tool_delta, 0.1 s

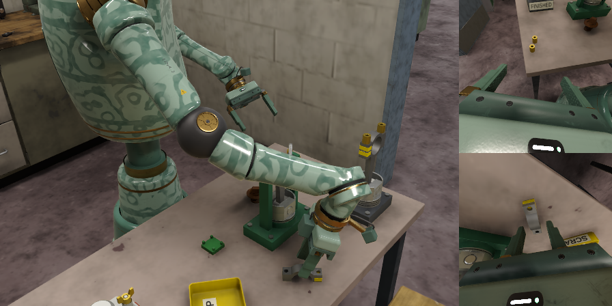R 128 709 717, -34 94 3, -7 0 -100, 44. L 66 680 1329, 49 57 -66, -86 20 -46, 110. Base. Camera 1555, -2 52 86, 100 4 0

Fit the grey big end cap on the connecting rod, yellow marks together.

R502497516 L500500500
